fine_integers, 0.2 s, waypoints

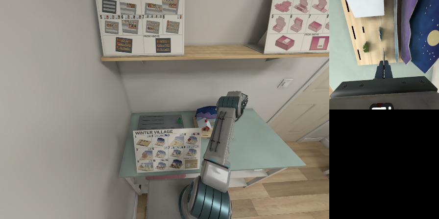R 600 -414 118, 1 1 -100, 100 -8 1, 2. Base. Head -3 43. Camera 6 146 810, 73 -4 -68, -5 -100 0
60000,-41403,11789,-23059,-21299,-213,185,0,0,0,-486,7511

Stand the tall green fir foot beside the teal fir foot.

59904,-41504,11175,-23043,-21299,-203,0,-2,1,-1,-479,7512
